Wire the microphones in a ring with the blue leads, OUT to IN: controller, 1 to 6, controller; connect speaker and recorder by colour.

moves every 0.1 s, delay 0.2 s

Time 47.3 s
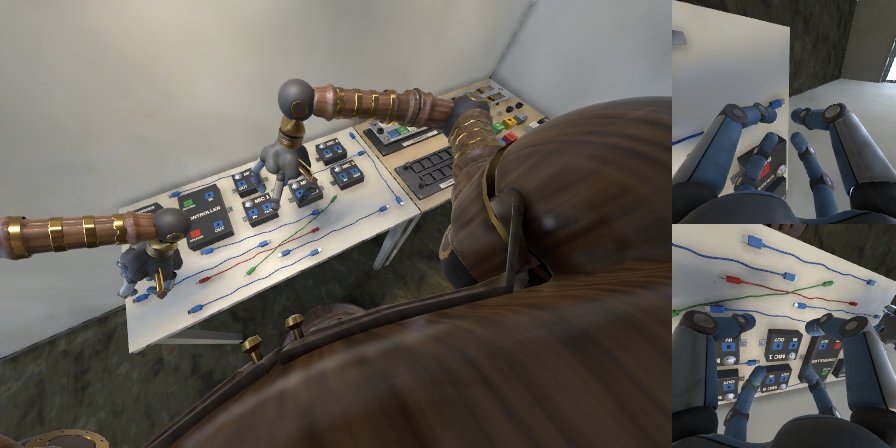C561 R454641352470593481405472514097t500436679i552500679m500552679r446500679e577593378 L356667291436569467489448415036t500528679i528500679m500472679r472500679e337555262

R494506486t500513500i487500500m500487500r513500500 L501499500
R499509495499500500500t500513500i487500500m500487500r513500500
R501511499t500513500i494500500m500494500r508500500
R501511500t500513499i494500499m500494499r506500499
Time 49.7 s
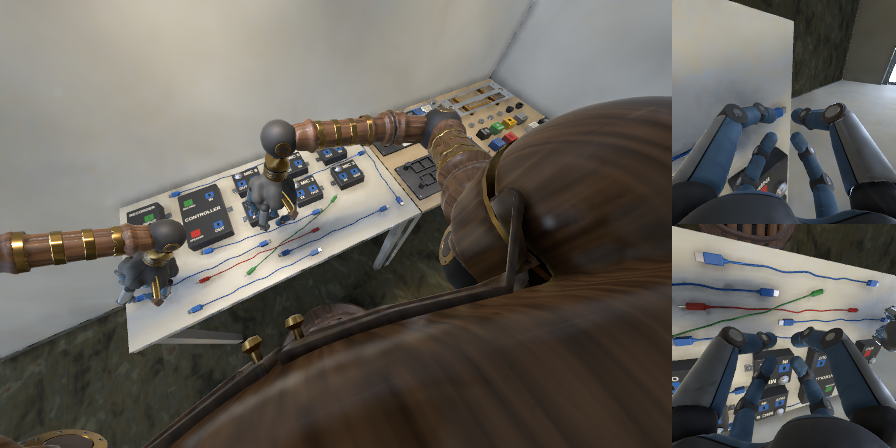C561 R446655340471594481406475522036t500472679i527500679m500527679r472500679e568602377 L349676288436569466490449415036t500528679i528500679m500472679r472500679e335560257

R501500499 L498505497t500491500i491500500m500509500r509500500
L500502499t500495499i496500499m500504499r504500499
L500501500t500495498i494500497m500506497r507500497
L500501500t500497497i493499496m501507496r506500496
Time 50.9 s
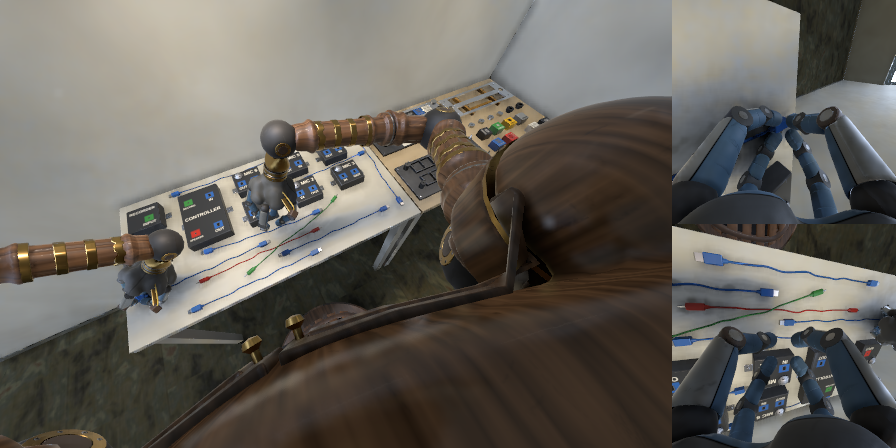C561 R446655340471594481406476522036t500472679i527500679m500527679r472500679e567602377 L344684285436570467489449414018t500518676i520503677m498480677r484500676e335563255

R497500497503500496500 L502488499508499484500
R492502494505500492500 L503491499511500479500e489478442
R487504491508499486500e444485510 L502492500512500477500e492480436
R483506489510499481500 L502494500513500475500e496487435
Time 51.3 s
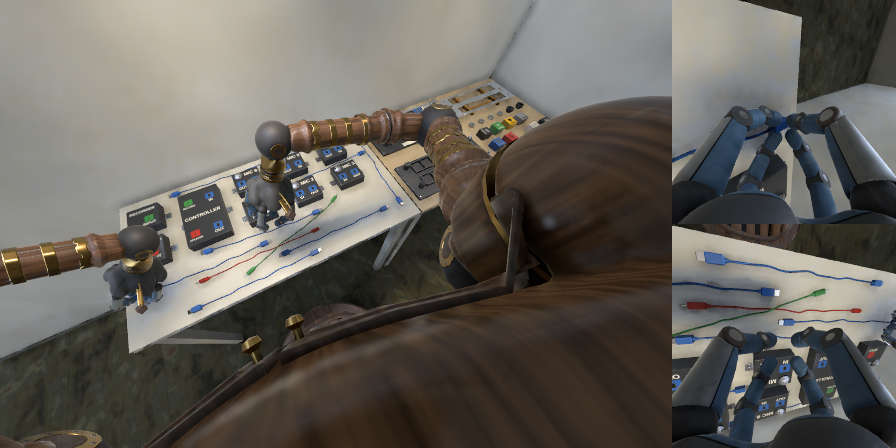C561 R445656339475595483405479522036t500472679i527500679m500527679r472500679e564600378 L345679285451583474482460410018t500518676i520503677m497480677r485500676e331556243

R481506488511499480500 L502495501513500476500
R481506488512499480500 L502495501513500477500
R481507489512499480500 L504495501513500477500
R481507488511499480500 L504495501513500477500
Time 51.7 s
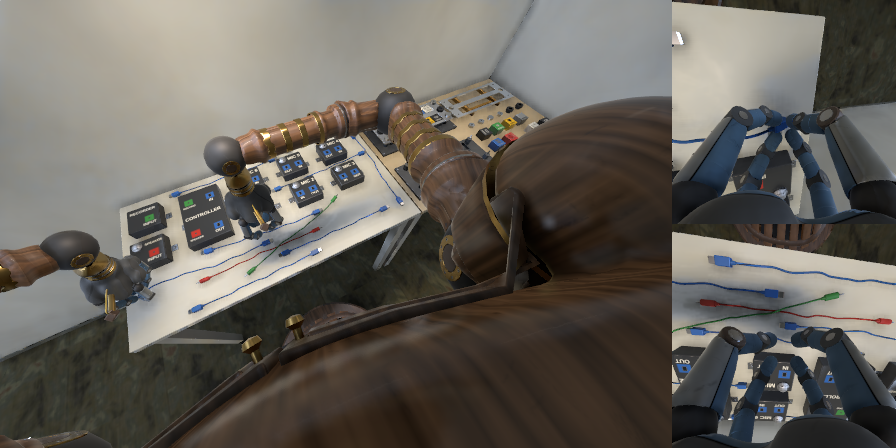C561 R439659335502600498402503519036t500472679i528500679m500528679r472500679e536592382 L347677287483598490472486405018t500518676i520503677m497480677r485500676e330549216

R481507488512499480500 L504496502513500477500
R480509487512498479500e424490466 L504497502513500476500
R479509487512498479500e427494459 L505498502512500477500
R480509488512499479500e433498454 L504498502511500481500
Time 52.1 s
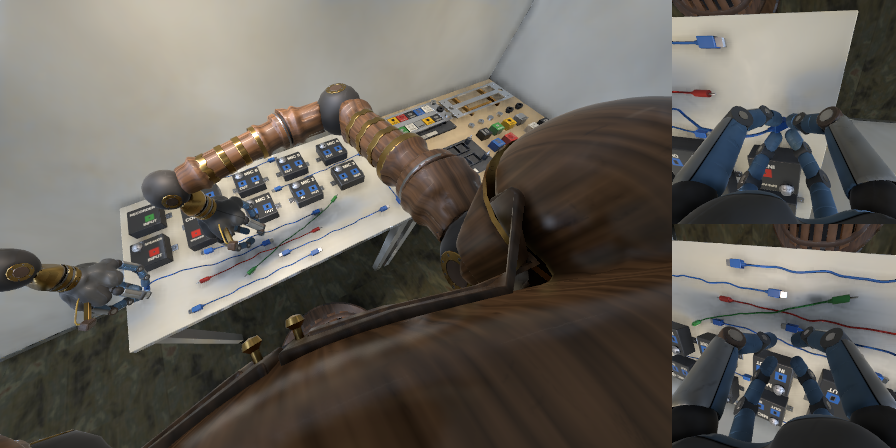C561 R432662332529595513406527520036t500472679i528500679m500528679r472500679e502586374 L350676288513599506471510405018t500518676i520503677m497480677r485500676e332555192

R482509489511499481500e440497452 L504498501508500486500
R486507491508499485500e450491456 L504498501505500492500
R492504494506499490500e466489467 L503499500502499496500
R497502497e482494482
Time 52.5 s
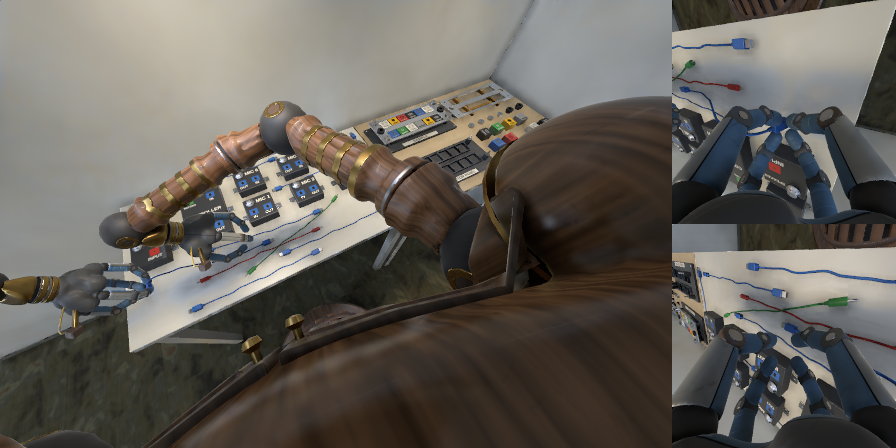C561 R423666327560575530420554526036t500472679i528500679m500528679r472500679e473583355 L353675290541588522478533408018t500518676i520503677m497480677r485500676e337570180

R500500499501499500500 L502499500500500500500
hold
L501499500
hold
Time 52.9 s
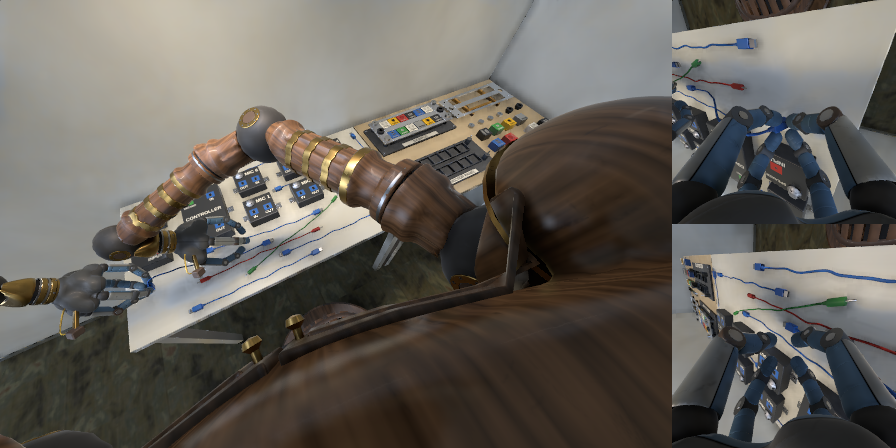C561 R422666326564569533423558527036t500472679i528500679m500528679r472500679e464580346 L353675290543587523479535409018t500518676i520503677m497480677r485500676e337572178

hold
R502500499
hold
hold
R502499500
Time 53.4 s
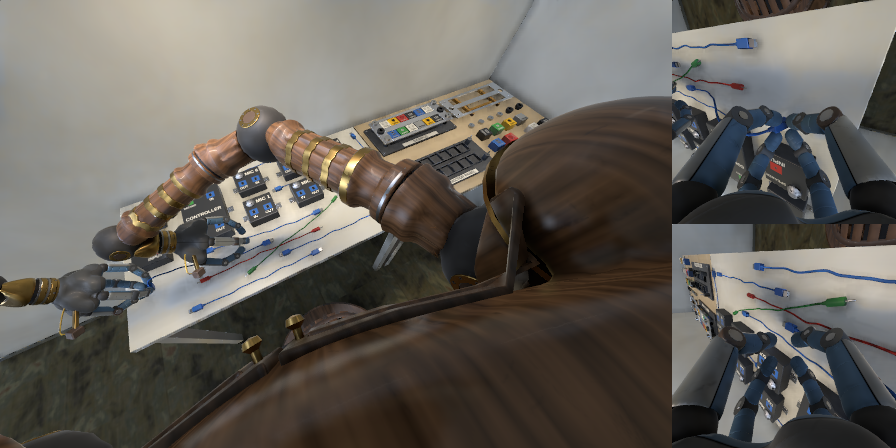C561 R422667326564569533423558527036t500472679i528500679m500528679r472500679e464580346 L353675290543587523479535409018t500518676i520503677m497480677r485500676e337572179

hold
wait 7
R505503501500501500500e499500499
R510508504500502500500e500498501
R516515508500503500500e502493504
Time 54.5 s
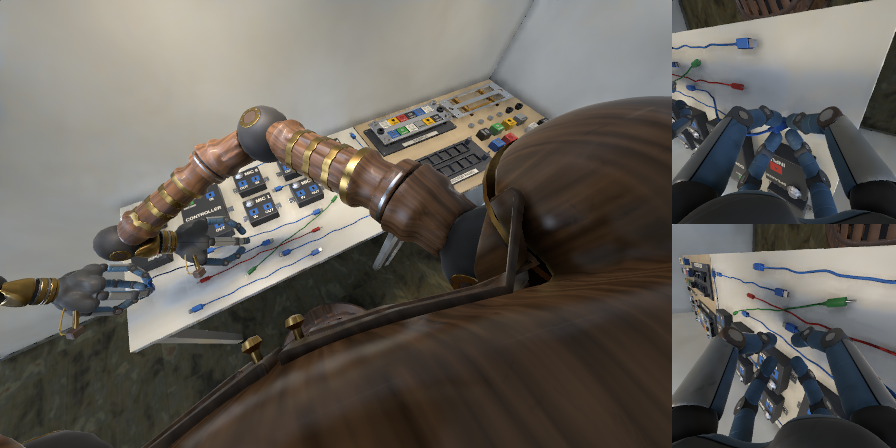C561 R422667326564570533423558527036t500472679i528500679m500528679r472500679e464580347 L353675290543587523479534409018t500518676i520503677m497480677r485500676e337572179

R520521511500504500500e503490505
R521523512500505500500e501489503
R521522511500505500500e502495503
R517518508e506504505
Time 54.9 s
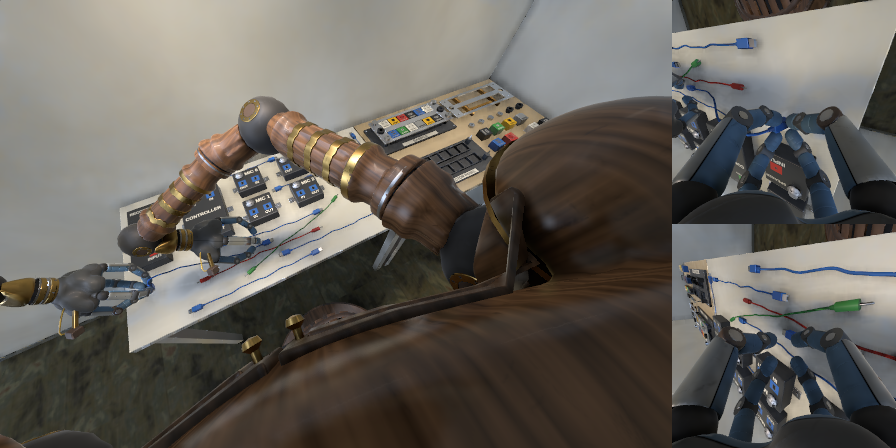C561 R429674330566569530425558531036t500472679i528500679m500528679r472500679e466577349 L353675290543587523479534409018t500518676i520503677m497480677r485500676e337572178

R512515505499502501500e505509504
R507509503
R504503501t500503500i497500500m500497500r503500500
R503502499500500500500t500508500i492500500m501494501r509500500
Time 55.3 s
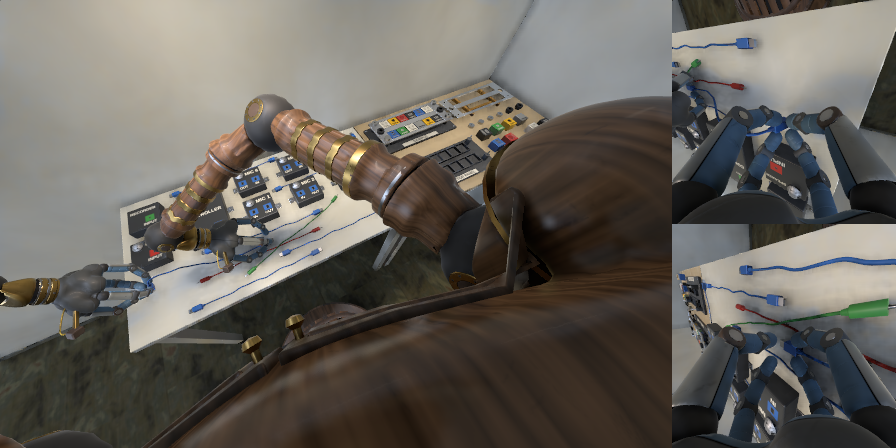C561 R435683333567569527426558534034t500472679i528500679m500526678r472500679e468577351 L353675290543587523479534409018t500518676i520503677m497480677r485500676e337572178

Rt500505500i496500500m501498501r504500500
R502502500t500504498i493500497m501496498r507500497
Rt500505498i490501496m501493497r508500496
R502501500t500505498i491501496
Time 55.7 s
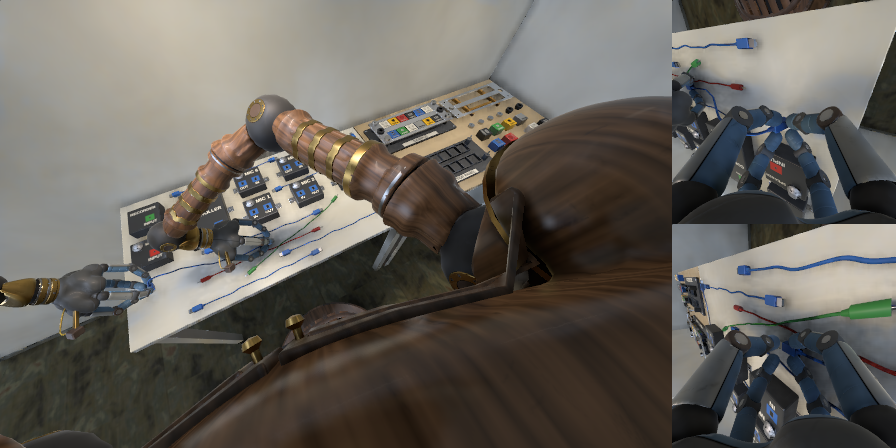C561 R435684333567569527426558535023t500478679i524499679m499521678r478500679e468578352 L353675290543587523479535409018t500518676i520503677m497480677r485500676e337572179

hold
R501498499
R501496499
R501492499
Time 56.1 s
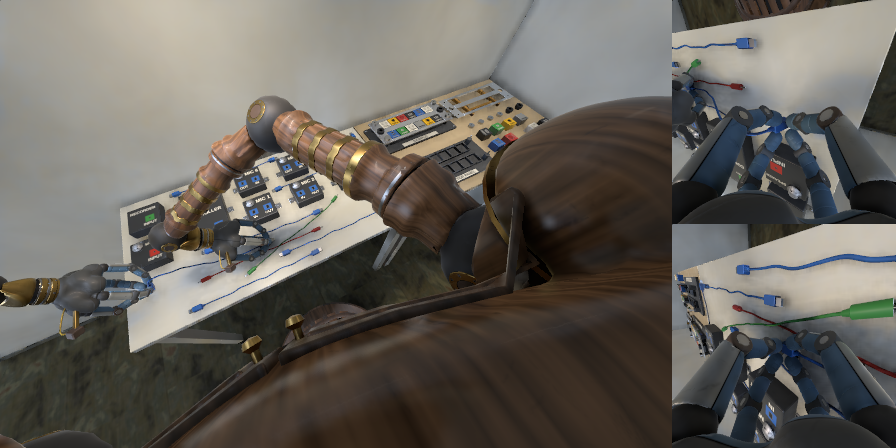C561 R436684333567569527426558534016t500483677i520497678m496519677r485500676e468578352 L353675290543587523479534409018t500518676i520503677m497480677r485500676e337572178

R501490500
R501491500
R501494500
hold
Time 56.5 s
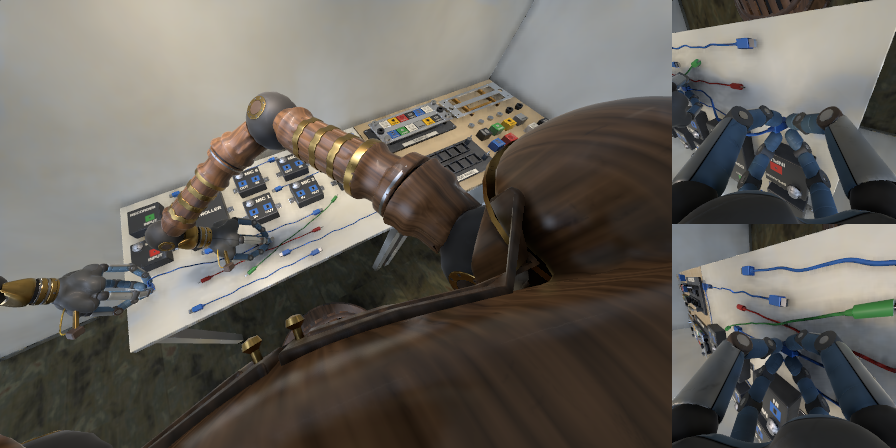C561 R435681333567569527426558534016t500483677i520497678m496519677r485500675e469577352 L353675290543587523479535409018t500518676i520503677m497480677r485500676e337572178

hold
hold
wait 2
R504496500501501504500 L507497501500498500500
R508492500502502510500 L514495503501495500500
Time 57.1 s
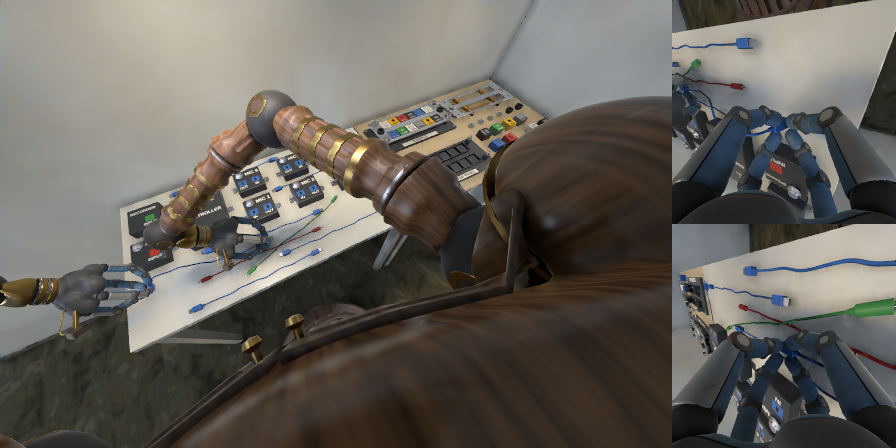C561 R435680333567569527426558534016t500483677i520497678m496519677r485500675e469576353 L353675290543587523479534409018t500518676i520503677m497480677r485500676e337572178

R513486501502504517500e528474528 L523493507502492500500
R517482502502507523500e539467534 L530491509502489500500e501494496
R519480502502508527500 L535490510503487500500e501491496
R520480502501509528500 L537490511503487500500e501495497
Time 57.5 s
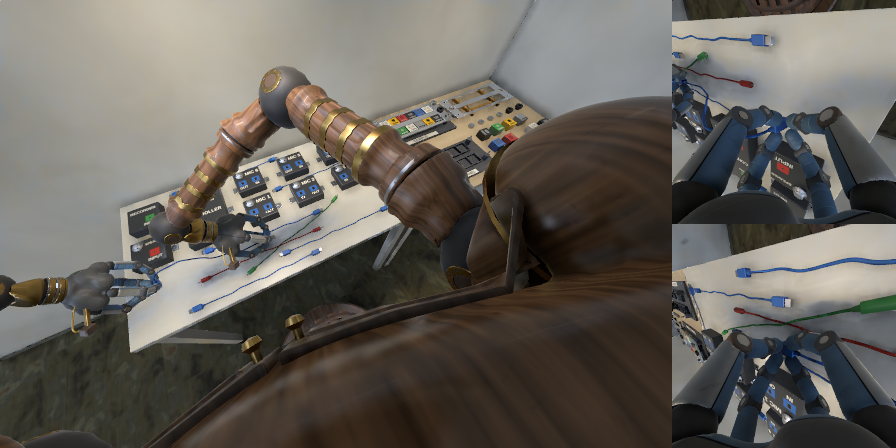C561 R439676334554580526418542540015t500483677i520497678m496519677r485500675e476569360 L360673292541587528487536408018t500518676i520503677m497480677r485500676e338572177

R520481502500510528500 L537490511503487499500e501499497
R519482503499510528500 L537491512504487498500e500501501
R518488507497510528500 L538494517504487497500
R517494512496509528500 L538497523504487497500
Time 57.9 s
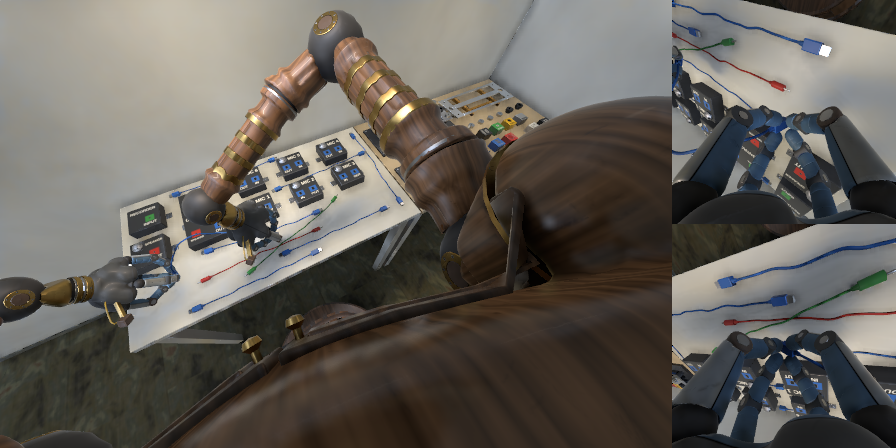C561 R445669334519595523415504552015t500483677i520497678m496518677r485500675e500555376 L375669298534585539506540408018t500518676i520503677m497480677r485500676e338568175

R516502517496509526500e576506516 L537502528504488497500
R514508520496509524500e574515510 L536506531504489497500
R511511522495508523500e580529505 L533508532504489497500e504556521
R511512522494507522500 L533509533504489497500e508560521
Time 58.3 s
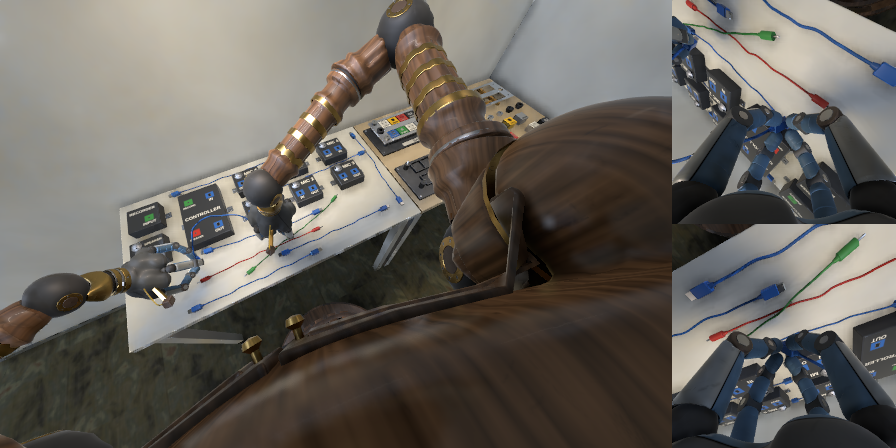C561 R450667340482597518427475564015t500483677i520497678m496518677r485500675e533554385 L390669309530581550525544414018t500518676i520503677m497480677r485500676e336576179

R512512523494507522500 L533509533504490497500
R512512523494507523500 L533508532504490497500
R510513522493506522500 L532508532504490496500
R507515520493505519500 L529510530504491497500
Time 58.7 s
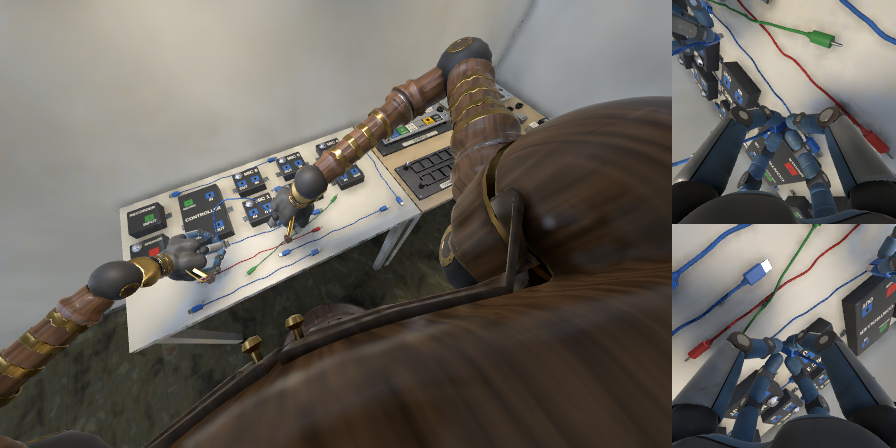C561 R453672349453587513447460575015t500483677i520497678m496518677r485500675e568568384 L404673324525577559540547422018t500518676i520503677m497480677r485500676e340603188

R503515518495504516500e545537473 L525511527504493498500
R498514513497503510500 L516511520502496498500
R495512508498502505500 L508509512501498499500
R495508503 L503506506
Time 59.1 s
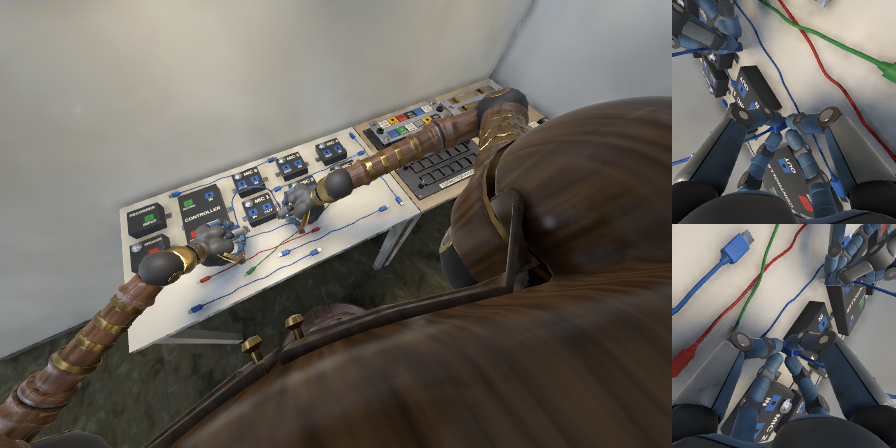C561 R454676357433574510462456581015t500483677i520497678m496518677r485500675e595587372 L414677336521572565551549429018t500518676i520503677m497480677r485500676e351627198

R498504500 L500503502
R500501500
R500500500 L501499499
hold
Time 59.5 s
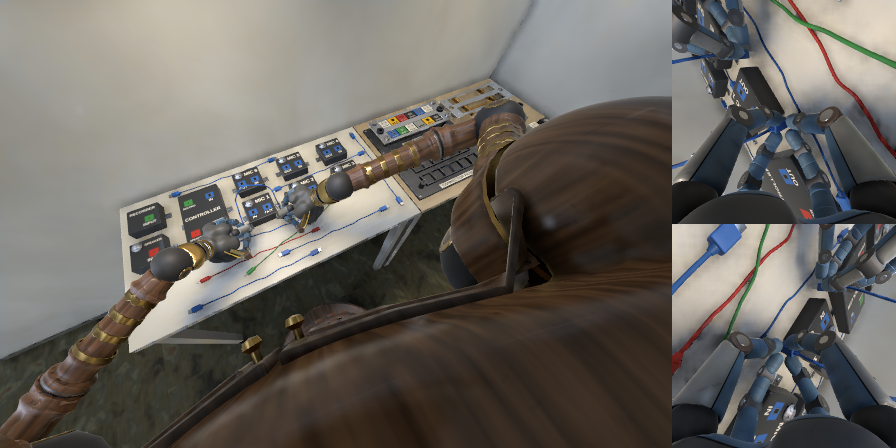C561 R452680359430571509466456583015t500483677i520497678m496518677r485500675e597592370 L417680341521572566552549430018t500518676i520503677m497480677r485500676e354632201

hold
hold
hold
hold
hold
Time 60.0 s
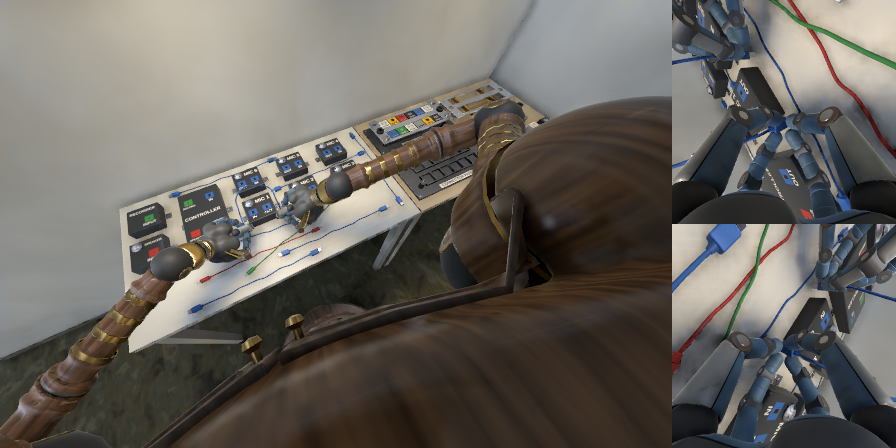C561 R452680359431571510466456583015t500483677i520497678m496518677r485500675e597592370 L417680341521572566552549430018t500518676i520503677m497480677r485500676e354632201

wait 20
R500500499 L501500500
R497502499501502499500t500499500i495503498m504497498 L502503502501500502500i497497499m503503499r499500501
R494504500502505499500i496503499m504497499r499500501 L503505504502500503500t500501501m503502499r498500501
R493504501502506499500t500499501i497503499m504498499r498500501 L503504506502501503500i498497499r498500501
R494502501501504499500t500499501 L502502506500501502500t500502501r498500500
R495500500500502496500 L501500504495500503500i498498499m502502499r498500500
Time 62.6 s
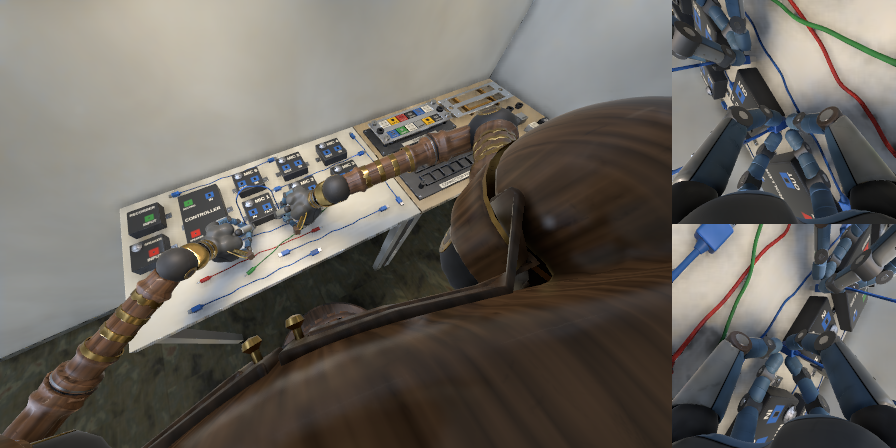C561 R450681359432572514469455584017t500483677i520497678m496519678r485500676e596597369 L418681342519571567551552431019t500518677i520502678m497480677r483500676e355634202

R496498501498501492500t500499500i498503499m504499500r499500501 L501499503489499504500i499497500m503501500
R496497501496500488500m504499500 L501498503486500505500e487488545
R496497501496499486500e457457528 L501497503486500505500
R497497500497500489500e464464521 L501497502490500503500
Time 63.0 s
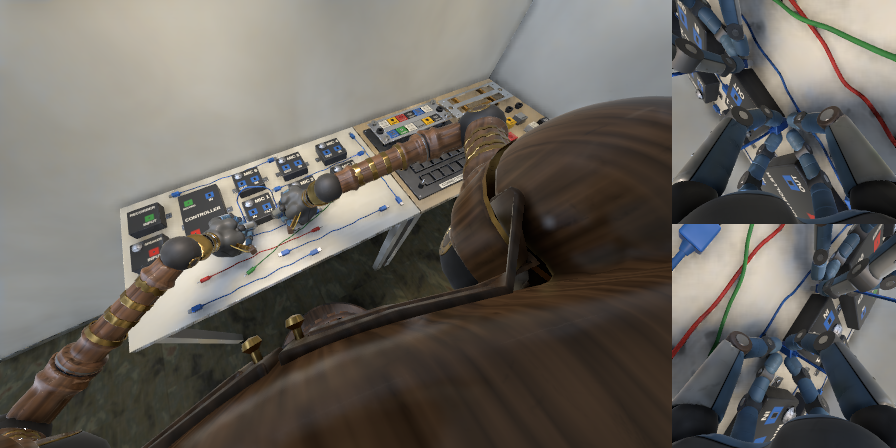C561 R449681360439578514468459585017t500482677i519497678m496518677r483500677e590597373 L418682344516579560548547426020t500520677i520503677m497480677r481500676e353633211

R498498500498500493500 L501498501494500502500
R499498499499500496500
Rr499500500
hold
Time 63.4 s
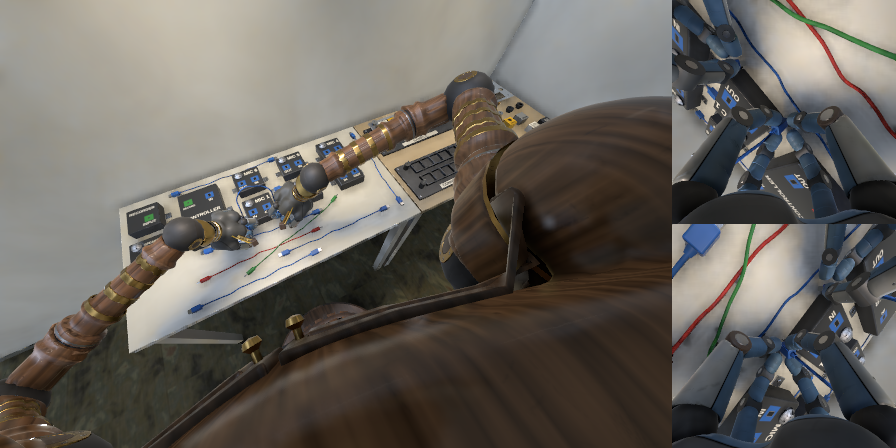C561 R449681360450586511463467587018t500481677i519496678m496519677r483500677e577582380 L418681344513586549546539420020t500520677i520503678m497480677r481500677e350629224

hold
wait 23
R498499500 L501499501
hold
R498499500 L501500501
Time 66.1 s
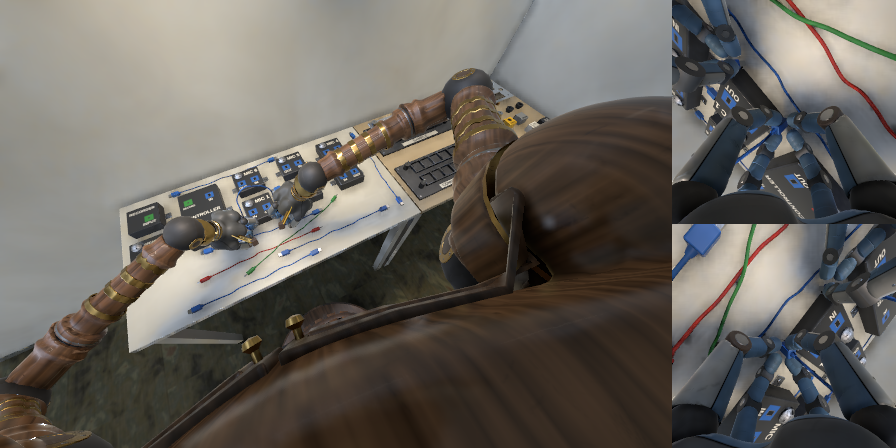C561 R448681360451586511462468587018t500481677i519496678m496519678r482500677e575581381 L418681344512587549546538420020t500520677i520503678m497480678r481500677e350629225

L501500501r499500501
hold
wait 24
R501493498500498500500t500501500i497504499m504497499r502500499 L499493497500502500500t500499500i498497499m503502499r502500499
R502486497500495499500t500502499i495504498m504496498r504500498 L496486493499504500500t500498499i496497498m503504498r504500498
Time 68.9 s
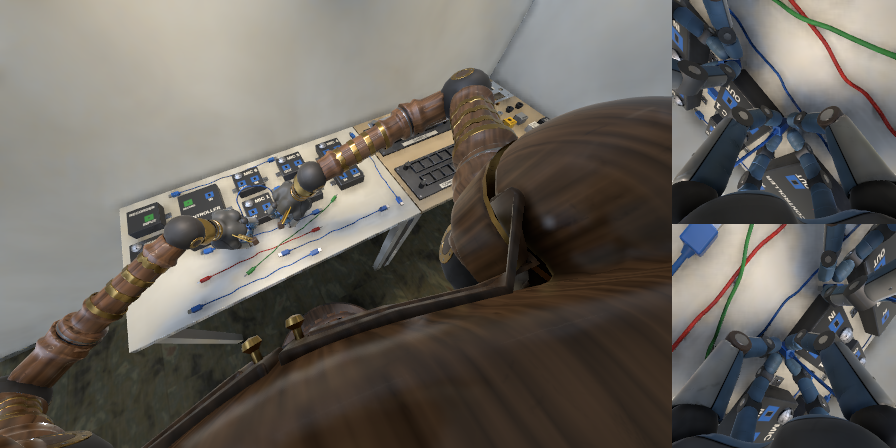C561 R448681360451587511462468587018t500481677i519496678m496519678r482500677e575581381 L418681345512587549546538420020t500520677i520503678m497480678r480500678e350629226

R500476496501488499500m504495497 L490477491498510501500
R496470495501482498500m503495497 L485471490498517501500
R486471497500478498500 L478471494498521500500
R476475498500475499500e454434505 L472474498498523500500i495498498
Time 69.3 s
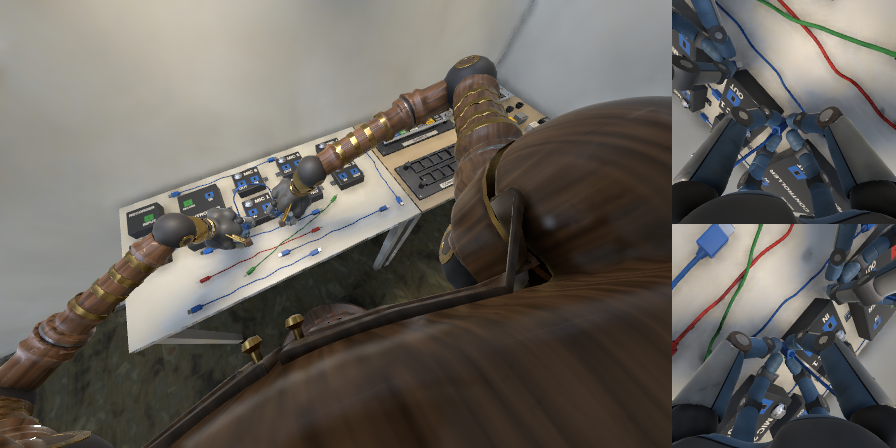C561 R448675359451587507454468583016t500483677i519497678m497519678r485500676e574573382 L416675342515587546539538416019t500518677i520502678m497480678r483500676e346623224

R470480501501476500500 L468480503498522499500
R466486503501479501500 L466487506499519498500
R465491504500482501500 L466492507501517498500
R469497505500485502500 L470497509501514499500m503505498
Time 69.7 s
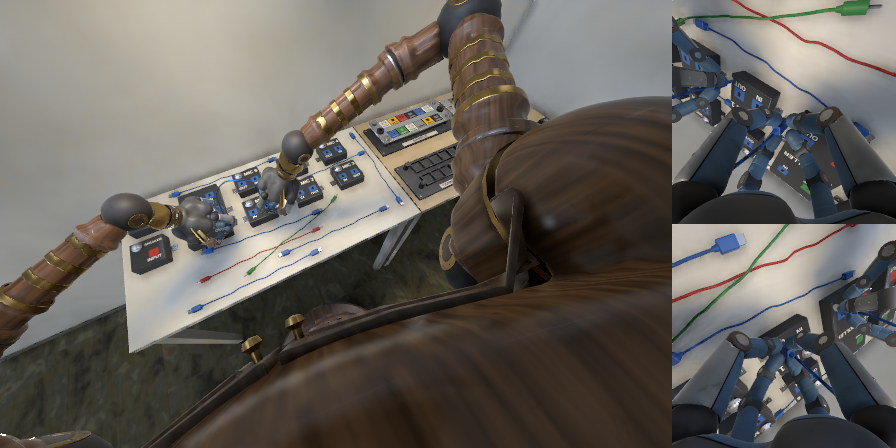C561 R439665358453588491428468561016t500483676i519497678m497519677r486500675e558547385 L405665341529589536510535407018t500518677i520502678m497480677r484500676e336604223

R476502505500488502500 L476502510501511499500e498494508
R486504505500493502500 L486504508501506500500
R495505504 L495505505
L500503502
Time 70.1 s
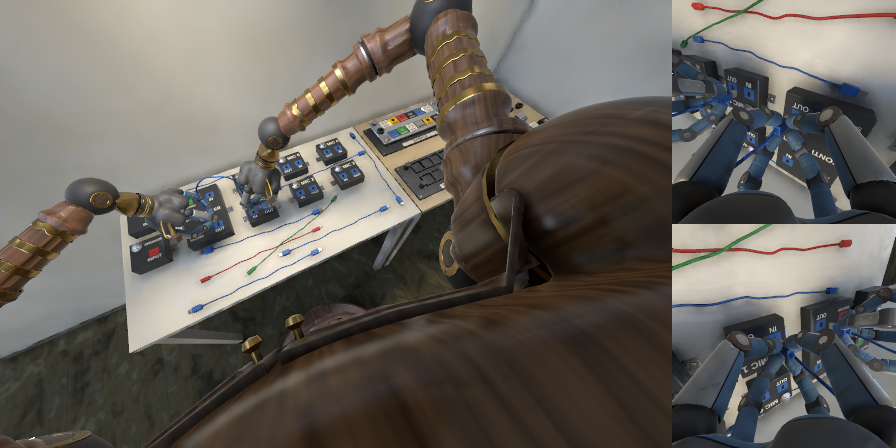C561 R425663360455587480416466543016t500483676i519497678m497519677r486500675e547549385 L392663345539587530490536407018t500518677i520503678m497480677r484500676e335599224

R501500500 L501500500500500500500
R501499500
hold
hold
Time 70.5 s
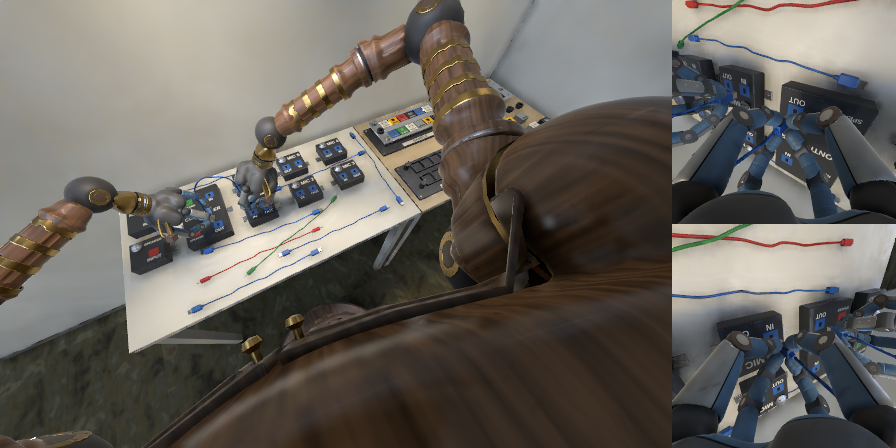C561 R423664361454587479416465541016t500483676i519497678m497519677r486500675e546552386 L390665346539587529488536408018t500518676i520503678m497480677r484500676e335599225

hold
hold
L502498500
hold
hold
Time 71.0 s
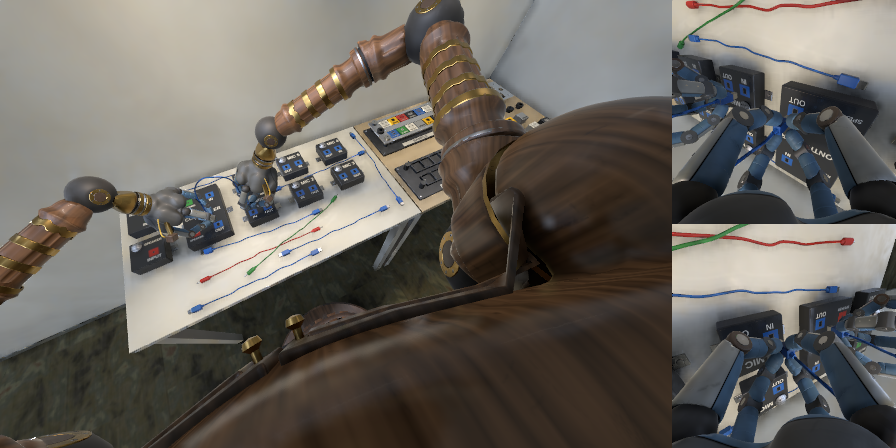C561 R423664361454587480416465541016t500483676i519497678m497519677r486500675e546552385 L390665346539587529489536408018t500518676i520503678m497480677r484500676e335599225

hold
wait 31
R502502500500499500500 L501503499500502500500
R502506500499497500500e499511501 L501506500499504500500
R502510501499496499500 L500509500499506500500
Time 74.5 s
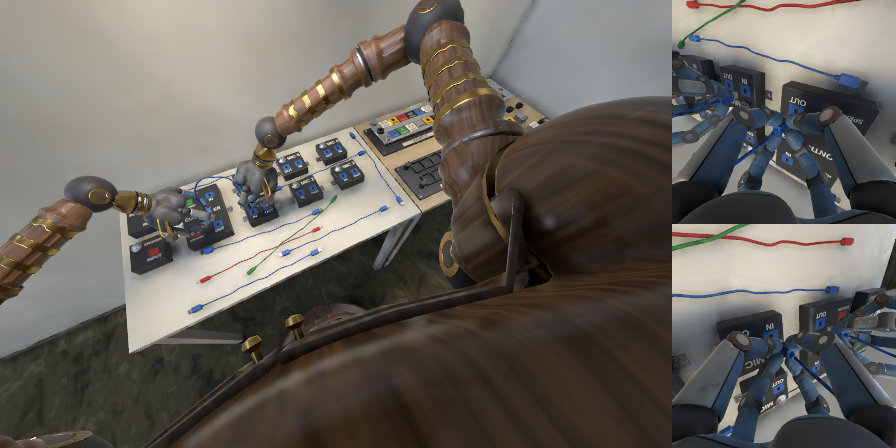C561 R423665361454587479416465541016t500483676i519497678m497519677r486500675e546552386 L391665346539587529488536408018t500518676i520503678m497480677r484500676e335599225

R502512501499496499500 L499511500499507500500
R502509501499497500500 L500509499499505500500
R502505499500498500500 L501505500499502500500
R501503499502499499500 L502503500499501502500
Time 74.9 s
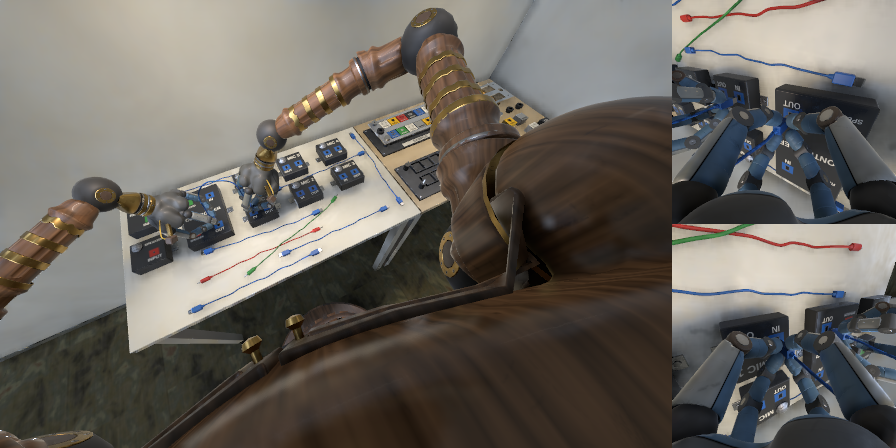C561 R424670361457587475413467537016t500483676i519497678m497519677r486500675e546558386 L390670346542587524480535408018t500518676i520503678m497480677r484500676e336601227

R500503499502500497500 L502503499498500504500
R500502499503500494500 L502501499497500505500
R500501499504500493500 L502500500497500506500
hold
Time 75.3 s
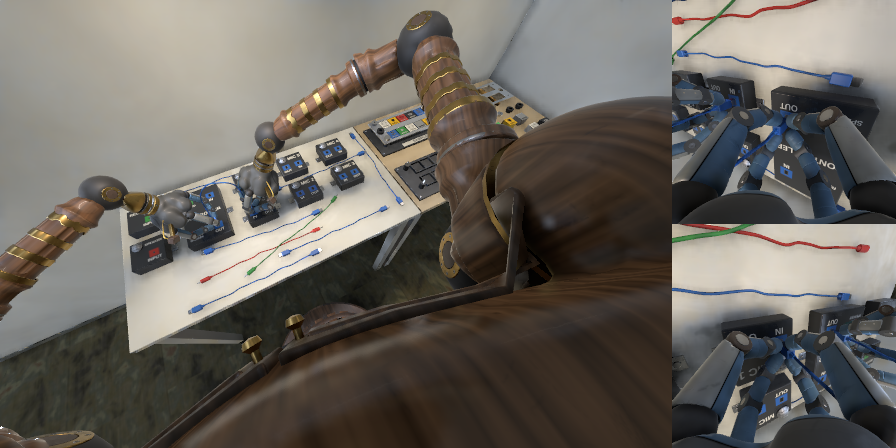C561 R424672362460589477412469535016t500483676i519497678m497519677r486500675e544559386 L390672346539589522478532408018t500518676i520503678m497480677r484500676e335600230

R501500499501500498500
hold
hold
hold
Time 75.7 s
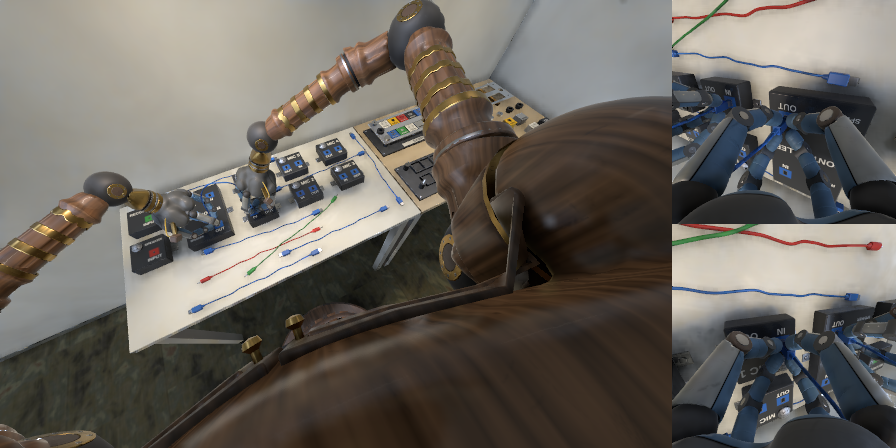C561 R424672362465591479410473534016t500483676i519497678m497519677r486500675e539555385 L390672346535591520477529407018t500518676i520503678m497480677r484500676e335598233

hold
hold
hold
hold
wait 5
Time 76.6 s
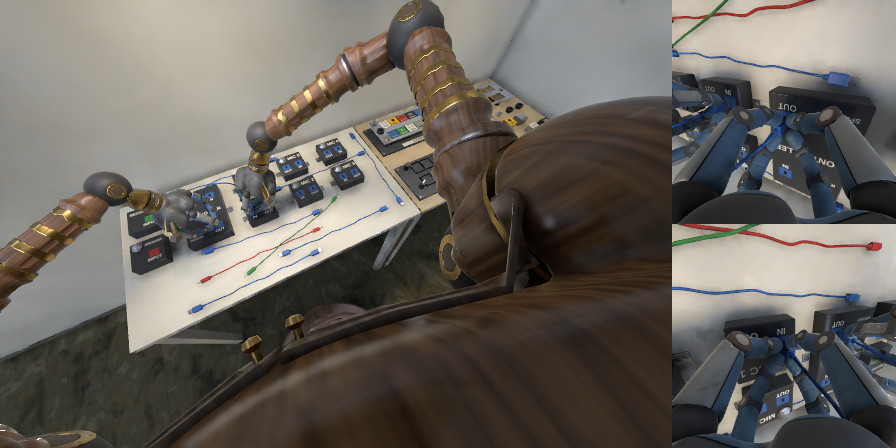C561 R424672361465591479410473534016t500483676i519497678m497519677r486500675e538555385 L390672346536591520477529407018t500518676i520503678m497480677r484500676e335598233

hold
hold
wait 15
Rt500506497i487503492m503487493r508500495 L501500500t500494497i488497493m503512493r508500495
R501501500t500514492i476503484m503476485r519500487 L501501500t500486492i477497485m503523485r519500487
